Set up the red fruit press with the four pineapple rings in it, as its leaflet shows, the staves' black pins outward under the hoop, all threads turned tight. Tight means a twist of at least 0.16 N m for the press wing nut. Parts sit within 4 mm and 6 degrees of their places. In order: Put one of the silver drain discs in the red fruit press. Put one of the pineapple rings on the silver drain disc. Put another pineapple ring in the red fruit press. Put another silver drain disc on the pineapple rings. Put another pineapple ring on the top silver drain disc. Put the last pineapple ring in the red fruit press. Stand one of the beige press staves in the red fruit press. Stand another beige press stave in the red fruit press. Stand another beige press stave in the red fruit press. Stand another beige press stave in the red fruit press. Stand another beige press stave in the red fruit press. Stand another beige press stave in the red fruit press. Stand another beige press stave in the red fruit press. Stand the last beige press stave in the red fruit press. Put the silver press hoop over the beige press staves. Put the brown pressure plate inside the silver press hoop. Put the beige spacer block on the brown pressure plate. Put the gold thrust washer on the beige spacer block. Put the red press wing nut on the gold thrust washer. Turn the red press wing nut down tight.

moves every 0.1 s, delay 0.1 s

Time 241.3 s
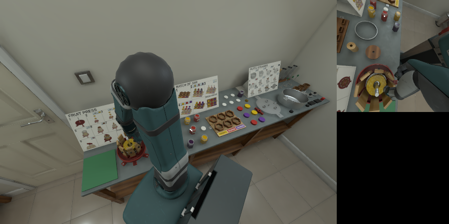C549 R447661346441579518576562479006t520534624i523555576m505555581e494535296 E447549

R499489501t500501500
hold
hold
hold
hold
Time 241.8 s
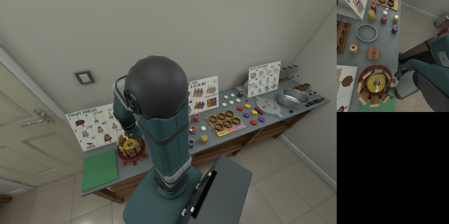C549 R447657346441579517576561479005t520535624i523555576m505555581e496534294 E447549

Rt500496501i499498510m500500503
Rt498483503i498503532m500503517
Rt496466502i497524545m500517534
Rt496461499i498550535m499534538
Rt497469496i501544515m499543525
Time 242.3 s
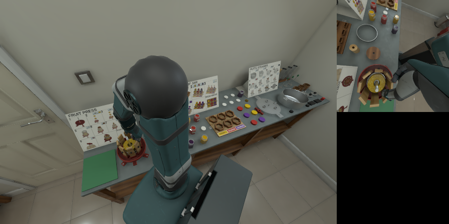C549 R447658346441579517576561479040t518511627i520568619m505564608e496534294 E447549

Rm499531509
Rt499493498i501508498m500518501
Rm500508500
hold
Rm500502500
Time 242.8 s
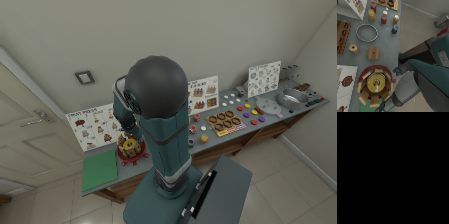C549 R447658346441579517576561479096t515487623i521605624m504605625e496534294 E447549

R500500500500499500500t500507501i500497501m500496500
R501503508501496501500t500516501i500488501m500488500
R503507519502491501500t500515501m500488500
R506513532503484501500t500513500i500489500m500488500
R508519544505478501500t500513500i500490499m500488500
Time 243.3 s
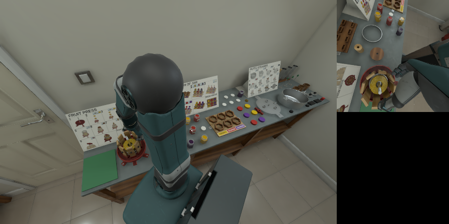C549 R448660353438578511577563491074t515504624i521592626m504593625e493535300 E447549

R513526551507474501500t500514500i500489500m500488500
R517531554507473500500t500513500i500489500m500488500
R522534555508472498500t500511500i500488500m500488500
R525535554508472497500t500509500i500488500m500488500
R529534551508472496500t500509500i500488500m500488500
